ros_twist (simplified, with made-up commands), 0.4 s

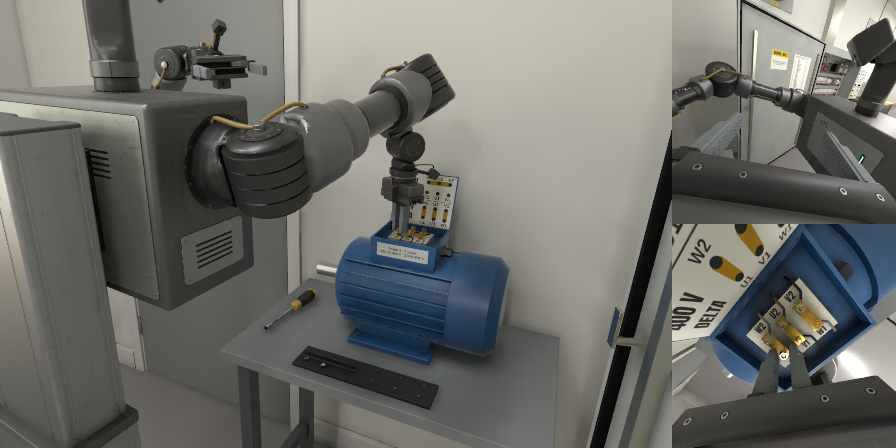R 647 -213 303, 0 0 -100, -46 -89 0, 15. L 370 61 673, -46 -89 -7, -88 46 -6, 110. Base. Camera -394 -632 701, 81 47 -33, 51 -86 2

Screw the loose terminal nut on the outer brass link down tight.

right_twist: {linear: {x: 0.000, y: -0.001, z: -0.002}, angular: {x: 0.00, y: 0.00, z: 2.11}}
right_gripper: {position: 0.015}
left_twist: {linear: {x: 0.000, y: 0.000, z: 0.000}, angular: {x: 0.00, y: 0.00, z: 0.00}}
left_gripper: {position: 0.110}
cmd_vel: {linear: {x: 0.000, y: 0.000}, angular: {z: 0.000}}
